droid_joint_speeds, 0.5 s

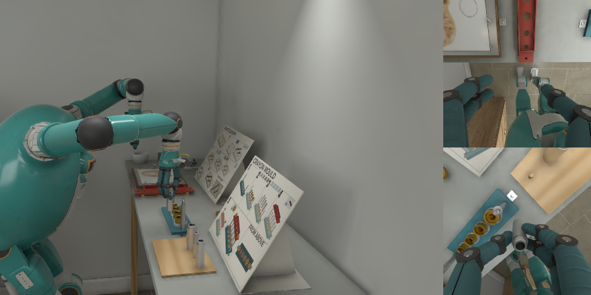R joints 105 90 -73 115 -77 89 -2, 447 -307 960, 0 0 -100, -63 -77 0, 9, tips 0 -13 145, 12 14 146, -12 11 146. L joints 124 77 -69 130 -61 93 -7, 343 159 1039, 0 -1 -100, 0 -100 1, 70, tips 0 44 146, 12 -43 147, -12 -43 147. Torso joints 416. Camera 304 -1698 1392, 21 96 -19, 98 -21 4

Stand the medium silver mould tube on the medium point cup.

[0.15, -0.62, -0.04, -0.13, -0.07, 0.02, 0.29, 1.00, 0.000, 0.000, 0.000, 0.000, 0.000, 0.000, 0.000, 0.000, 0.000, 0.01, 0.00, 0.01, 0.00, 0.01, 0.01, 0.00, 0.45, 0.000, 0.000, 0.000, 0.000, 0.000, 0.000, 0.000, 0.000, 0.000, -0.002]
